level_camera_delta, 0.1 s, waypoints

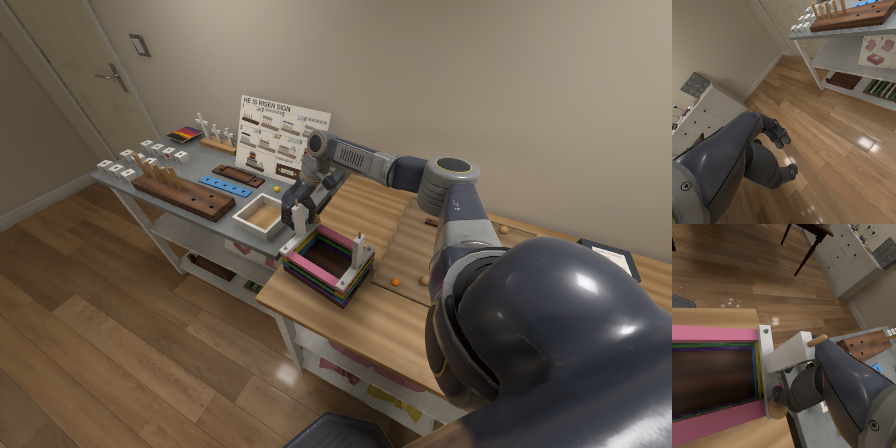R -94 529 512, 16 99 0, -94 15 -32, 28, tips 13 27 124, 24 70 125, 6 70 125, -10 41 66, -21 39 59. L -537 400 -21, 0 100 0, 70 0 -72, 32, tips 15 -23 124, 23 -70 125, 7 -70 125, -10 -40 66, -22 -39 59. Base. Head -34 46. Camera 650, 0 72 69, 100 0 0

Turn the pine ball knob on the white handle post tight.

R500490501501501501507t497495500i500501500m500503500r500500500l500500500 L500500500500500500501t500501500i500500500m500500500r500499499l501500499 B500500500 E503499
